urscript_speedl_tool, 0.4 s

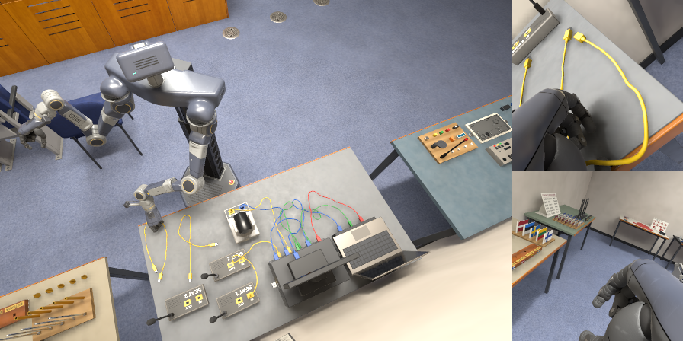R -987 1002 594, -17 88 -44, -87 -34 -35, 18, tips 15 24 124, 15 70 126, 6 44 74, -10 40 66, -21 39 59. L -573 1473 357, 0 100 0, -29 0 96, 18, tips 17 -24 107, 17 -70 108, 6 -44 74, -10 -40 66, -21 -39 59. Base. Camera 1477, 0 90 43, 100 0 0

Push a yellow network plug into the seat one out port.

speedl(in_tool([0.000, 0.000, 0.000, 0.00, 0.00, 0.00]), a=5) # right
rq_move(207) # right
set_thumb([0.000, 0.000, 0.000]) # right
set_index([0.000, 0.000, 0.000]) # right
set_middle([0.000, 0.000, 0.000]) # right
set_ring([0.000, 0.000, 0.000]) # right
set_little([0.000, 0.000, 0.000]) # right
speedl(in_tool([0.001, 0.000, -0.138, 0.00, 0.00, 0.00]), a=5) # left
rq_move(207) # left
set_thumb([0.000, 0.000, 0.000]) # left
set_index([0.000, 0.000, 0.000]) # left
set_middle([0.000, 0.000, 0.000]) # left
set_ring([0.000, 0.000, 0.000]) # left
set_little([0.000, 0.000, 0.000]) # left
set_base([0.000, 0.000, 0.000])
